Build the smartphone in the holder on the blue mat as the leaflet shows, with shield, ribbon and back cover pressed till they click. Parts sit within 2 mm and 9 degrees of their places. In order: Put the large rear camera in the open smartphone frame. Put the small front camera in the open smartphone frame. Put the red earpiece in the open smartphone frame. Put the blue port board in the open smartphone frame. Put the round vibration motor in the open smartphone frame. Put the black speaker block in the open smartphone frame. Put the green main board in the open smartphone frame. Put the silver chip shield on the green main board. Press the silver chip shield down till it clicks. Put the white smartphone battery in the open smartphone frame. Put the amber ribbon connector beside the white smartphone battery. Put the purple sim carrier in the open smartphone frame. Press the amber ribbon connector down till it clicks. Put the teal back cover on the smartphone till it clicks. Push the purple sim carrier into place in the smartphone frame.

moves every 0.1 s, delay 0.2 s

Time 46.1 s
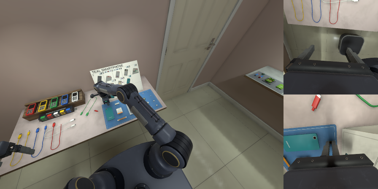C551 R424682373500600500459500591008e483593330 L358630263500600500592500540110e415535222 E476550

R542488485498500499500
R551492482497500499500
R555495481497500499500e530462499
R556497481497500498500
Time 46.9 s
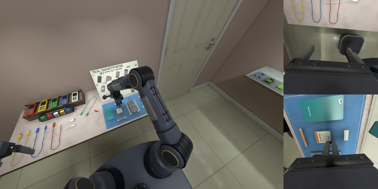C551 R456675362502600495459506591008e503565329 L358630264500600500592500540110e415536222 E476550

R546505484497500499500
R535507487498500499500
R521505492
hold
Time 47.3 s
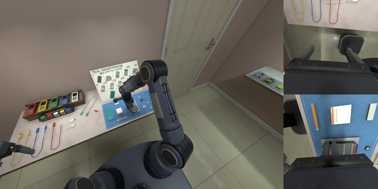C551 R476676355503600491460510591008e514558329 L358630264500600500592500540110e414536222 E476550

hold
hold
hold
hold
hold
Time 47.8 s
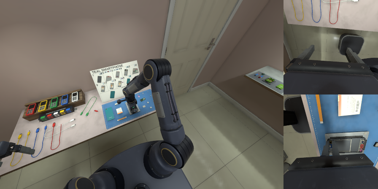C551 R482678353504599490460511591008e517557329 L358630264500600500592500540110e414536222 E476550

hold
R501502500
R501504500501500500500
R501505500
R501503499
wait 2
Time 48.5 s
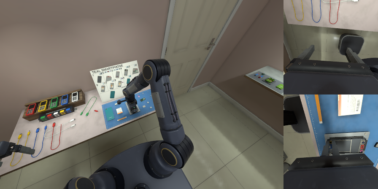C551 R482679353504599491460510591008e516558329 L358630264500600500592500540110e414536222 E476550

R501500501
R500500501
R500500501
hold
